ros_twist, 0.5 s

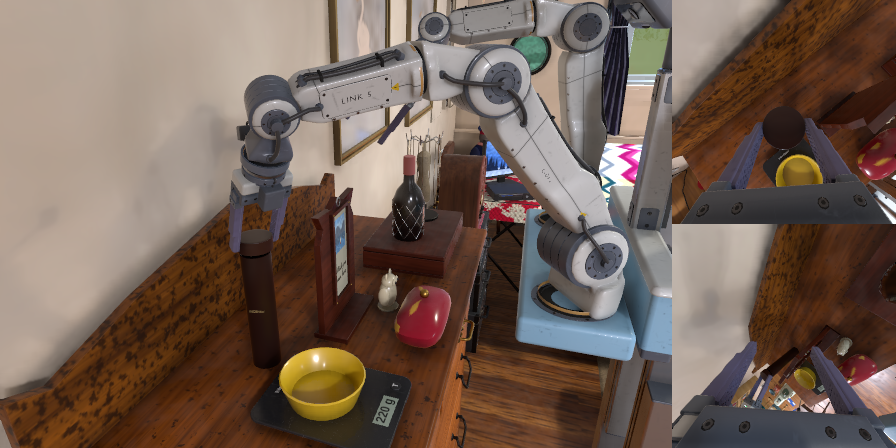R 720 0 358, 49 43 -75, -76 -21 -62, 80. L 786 378 244, 35 -24 -91, -56 -83 0, 59. Camera 388 981 554, 36 -85 -38, -93 -37 -4

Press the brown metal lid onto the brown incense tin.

right_twist: {linear: {x: 0.000, y: 0.000, z: 0.000}, angular: {x: 0.00, y: 0.00, z: 0.00}}
right_gripper: {position: 0.080}
left_twist: {linear: {x: -0.001, y: 0.001, z: -0.019}, angular: {x: 0.00, y: 0.00, z: 0.00}}
left_gripper: {position: 0.049}
